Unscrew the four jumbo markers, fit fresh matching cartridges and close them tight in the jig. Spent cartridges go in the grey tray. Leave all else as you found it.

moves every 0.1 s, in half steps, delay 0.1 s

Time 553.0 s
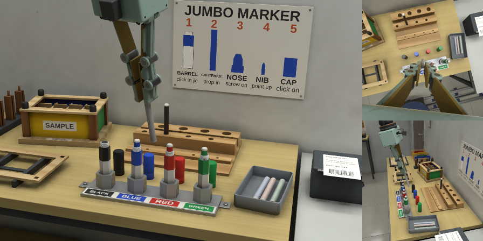C518 R488567493516596524580501440011e424401408

R609528478530514470500
R609530478530510470500
R608530474530502470500
R606528473530494475500
R590532481528486476500
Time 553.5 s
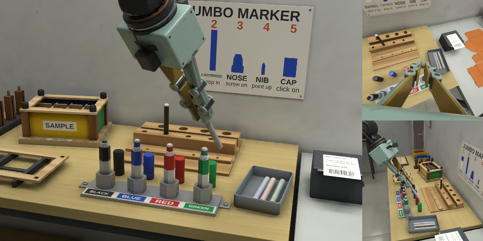C518 R516575488540580545574500433011e439407406

R581548486527478479500
R571562489528470480500
R550576491525464484500
R530586493523462488500
R513582495519474492500
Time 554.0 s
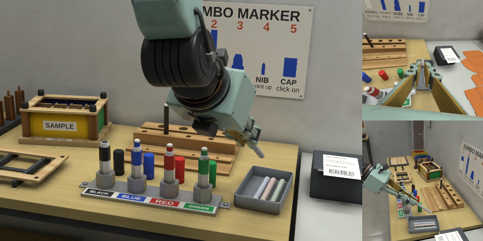C518 R537589484539559570588499452011e470428403

R504572498514488497500
R498550501
R499534498504500498500
R497518499
hold
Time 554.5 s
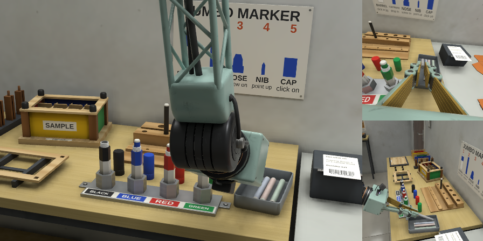C518 R539605484532550580593500463011e488448403

hold
hold
R500500500500500500516
hold
hold
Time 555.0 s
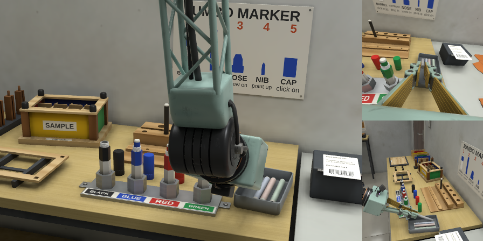C518 R538606484533550581593500463013e489449403

hold
hold
R500480500495502503500
R500452500488506504500
R498432505481518508500
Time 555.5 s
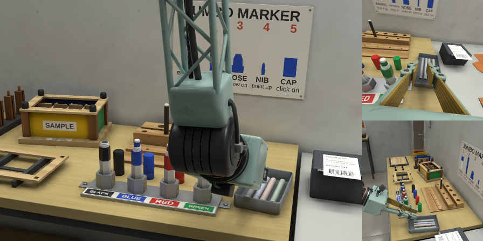C518 R539605484533551580592500462028e487447403

R494428514479534511500
R486432528475540513500
R478438539472540515500
R468452554474532519500
R459464563475522518500
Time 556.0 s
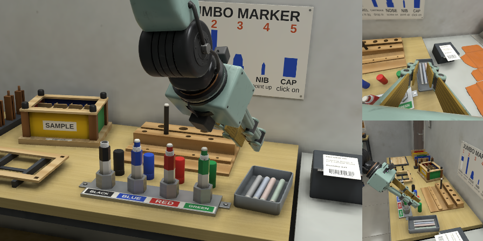C518 R536587489545567559579501439028e460423409

R456474571477512517500
R451484583478500519500
R451490586478492519500
R452494587478490519500
R448494589480488518500
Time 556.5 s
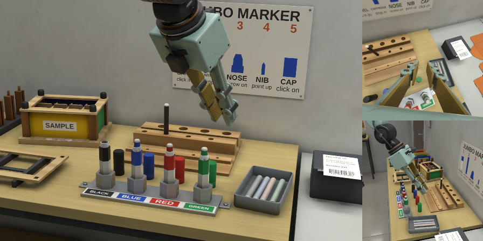C518 R524581509535585539574500433028e444418419

R448494589480488518500
R451496586480488518500
R450496588480488518500
R451496586482488517500
R452496585482490517500
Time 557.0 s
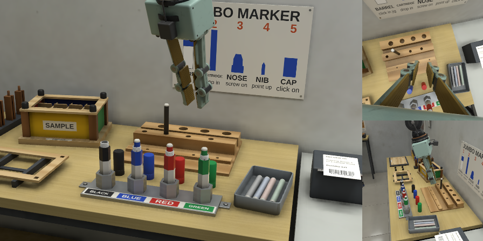C518 R510579533517596522581499441028e440429436

R453498582481490515500
R457502580481490515500
R462508568483490511500
R472522554489494508500
R482532535494496506500
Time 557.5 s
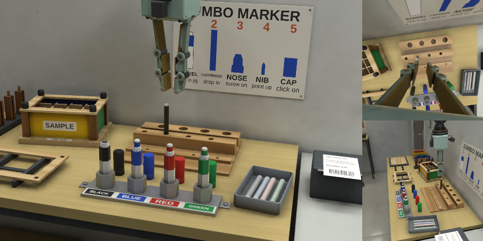C518 R497578554503600503586499449028e439451456

R493536517497498504500
R498528505
hold
hold
R502500499
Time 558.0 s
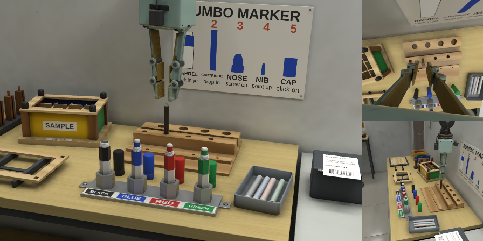C518 R494585559500600499587500451028e440462462

hold
hold
R500516500
R500530500
R500534500
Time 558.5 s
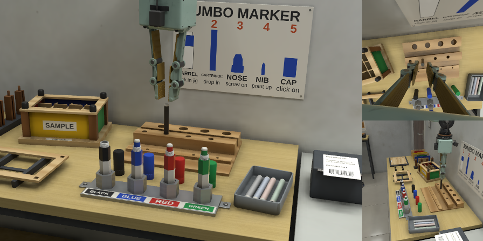C518 R494585559500600500587500451028e440462462

R500520500
R500508500
hold
hold
hold
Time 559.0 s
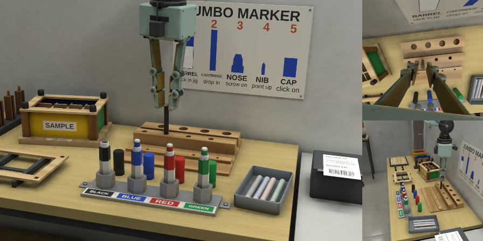C518 R494591559500600500587500451027e440464463

R500500500500500500480
hold
hold
hold
hold
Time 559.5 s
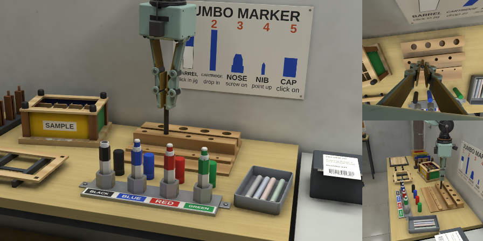C518 R494591559500600500587500451012e440464463

hold
R500496500
R500470500
R500438500
R499408498
R498400496
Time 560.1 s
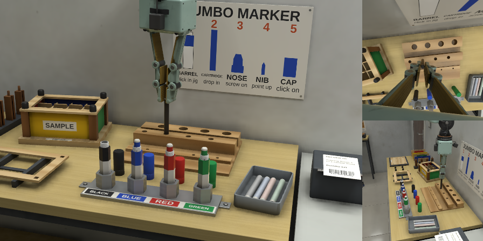C518 R495584559500600500587500451011e440461462

R491402484
R485414467
R472438444
R461462423
R452482410
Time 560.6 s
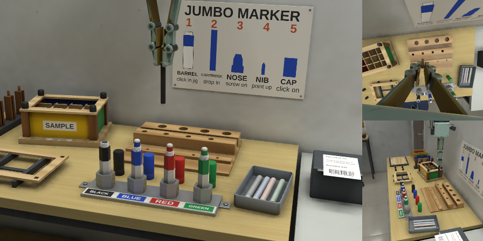C518 R491561552501600501587500451011e435444453

R449494405496502502500
R451500404
R451500404
R451498404
R451498404
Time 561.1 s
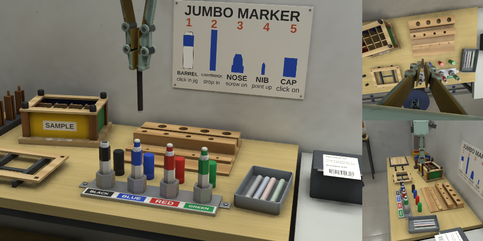C518 R478559527501600502587500450011e425419434

R451500404
R453500409
R461506423
R471512443
R484524470
